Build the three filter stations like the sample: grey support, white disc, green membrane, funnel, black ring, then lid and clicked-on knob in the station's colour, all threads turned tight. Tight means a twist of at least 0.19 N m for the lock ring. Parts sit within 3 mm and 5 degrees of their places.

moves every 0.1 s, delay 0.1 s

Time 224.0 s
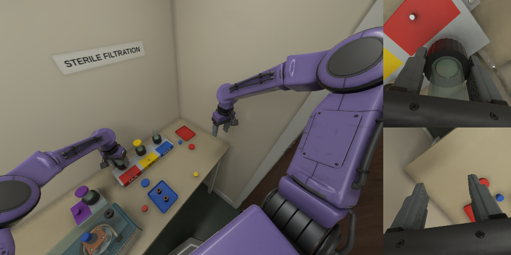C544 R537620363500600500409500458056e569519301 L404659340500600500400500499055e410567265

L500501500500517500500
L500501500500538500500
L500501500500555500500
L500501500500559500500
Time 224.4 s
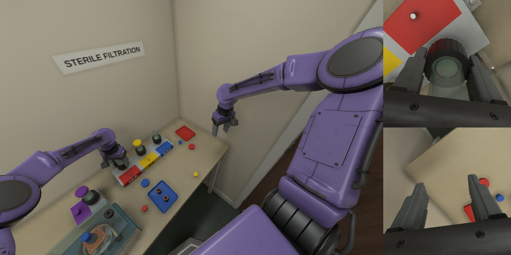C544 R537620363500600500409500458056e569519301 L404659340500600500400500507055e410568265

L500501500500546500500
hold
hold
hold
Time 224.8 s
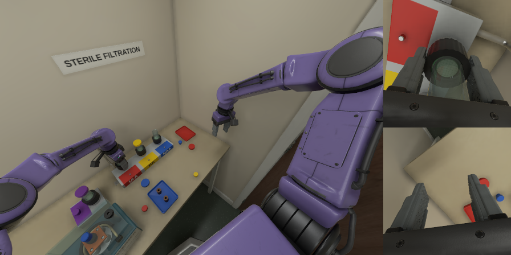C544 R537620363500600500409500458056e569519301 L404659340500600500416500555056e408569264

hold
L501500500
L501500500500502500513
hold
hold
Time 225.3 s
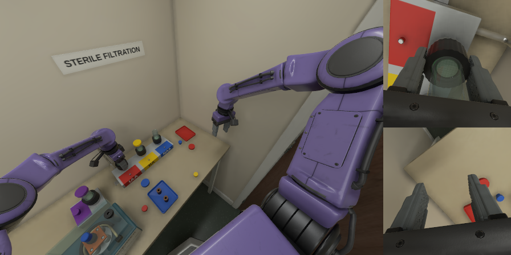C544 R537620363500600500409500458056e569519301 L404659340500600500418500557063e408569264

hold
hold
hold
R491506491501498500500 L497489498500499500500
R482515481502495500500 L493477493500497500500
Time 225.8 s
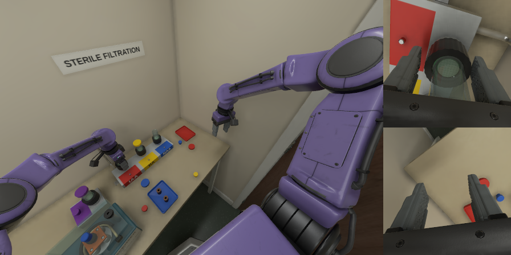C544 R537620363500600500409500458056e569519301 L404659340500600500419500559068e408569264

R472530471502493501500 L481465482500490500500
R467543465503491501490 L470459468500484500500e472458469
R463552462503490502500 L461458456500478500500
R462557461503490502500 L458460447500475500500
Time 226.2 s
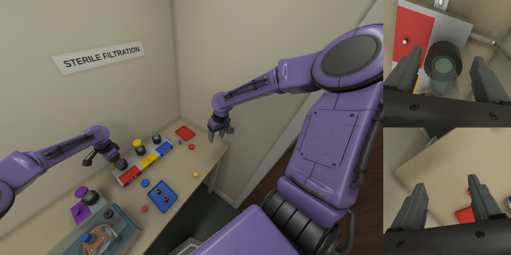C544 R530628357499600502412500452054e565519302 L400651336500600500415500552068e404561259

R462558460503490503500 L462461442500473500500
R462559460503490503500 L469462437500473500500
R463559460503490503500 L482464433499473499500
R463558460502490503500 L495466431499472499500
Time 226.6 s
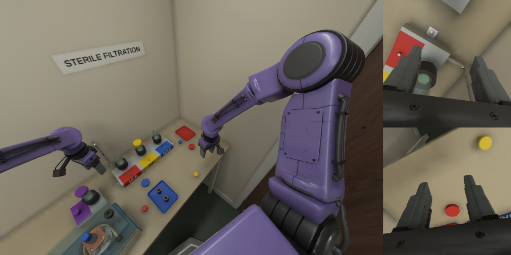C544 R520643347498600504417501444046e553521308 L389640322499600501405499531068e395545244

R467552464502491503500 L513469433499472499500e502454443
R473544471501493502500 L529471438499472500500e512455448
R483530481501495502500 L545473445499472500500
R491517490 L555475453499472500500
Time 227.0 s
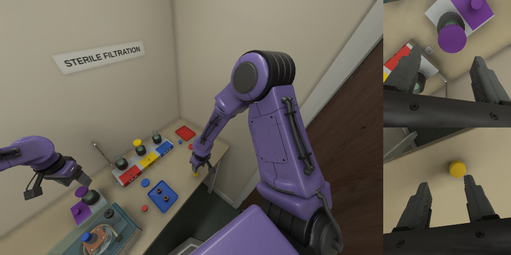C544 R508662334495600507424500436046e532528312 L389628300500600501400500499068e395531227

L562480460499472500500
L564486467499472499500
R500500500 L555492475499476499500
L542496482499482499500e526483495
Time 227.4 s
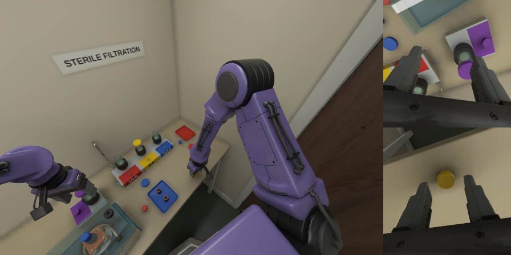C544 R505666332493600507425500434046e526531312 L406621286499600501405499470068e405518217

L525499490499489499500e515491498
L513500495e507496499
Le502499500
L502500499
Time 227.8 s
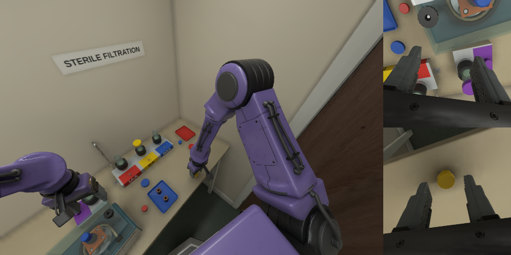C544 R505666332493600507425500434046e526531312 L417620282500600500410500455068e412514216

hold
hold
R501508501
R501515501
R501519501
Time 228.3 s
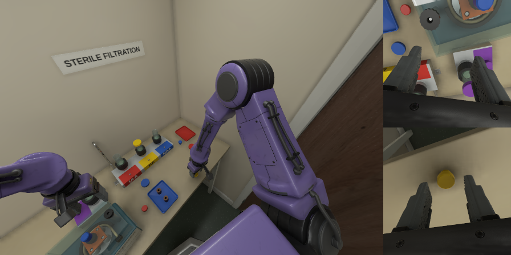C544 R505666332493600507425500434046e526531312 L418620282500600500411500455068e412514216

R501517501
hold
R500505500
hold
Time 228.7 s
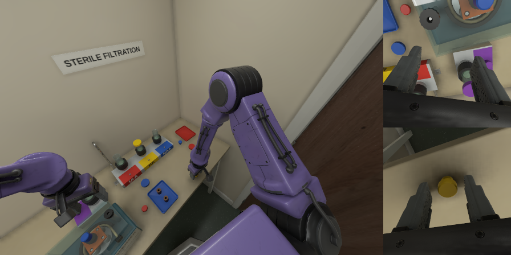C544 R506672332493600507425500434046e523535314 L418620282500600500411500455068e412514216

R500500499500500500469
hold
R500500500
hold
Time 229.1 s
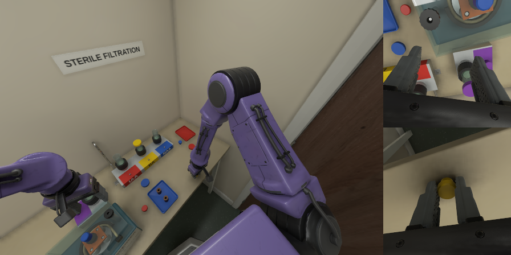C544 R506672332493600507425500434024e523536314 L418620282500600500411500455068e412514216

hold
hold
R496489501
R491477502
R480460506
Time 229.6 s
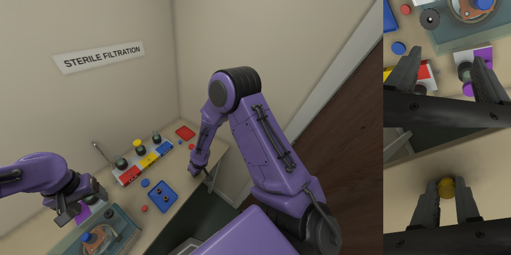C544 R505671332493600507425500434024e523535314 L418620282500600500411500455068e412514216

R469450508e527472485
R456449512e522478488
R447455515e510488492
R437470518e493502500
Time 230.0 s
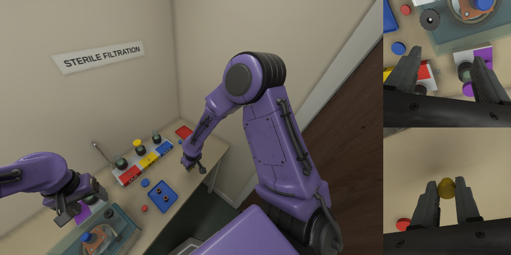C544 R496657335493600507425500434024e529527310 L418620282500600500411500455068e411514216

R431484520e478515505
R426494520500500500500e469524508
R424498520e465530508
R424499520
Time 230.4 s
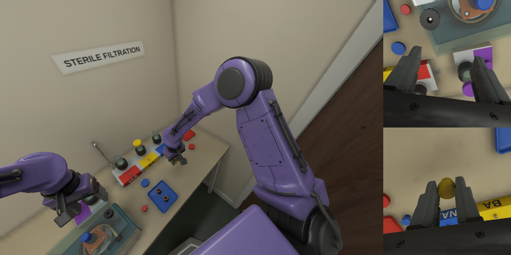C544 R475651341494600507425500434024e525530310 L418620282500600500411500455068e412514216

R425500520
R425500520
R427501520
R438502517
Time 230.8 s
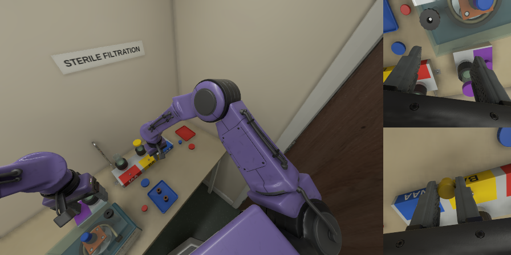C544 R452651348494600507425500434024e514541313 L418620282500600500411500455068e412514216

R452504512
R471503507
hold
hold
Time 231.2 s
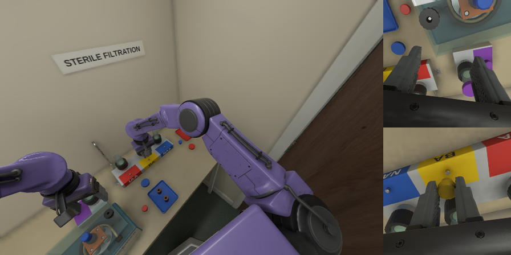C544 R438651351494600507425500434024e505553312 L418620282500600500411500455068e412514216

hold
hold
hold
R501510501
R502519502
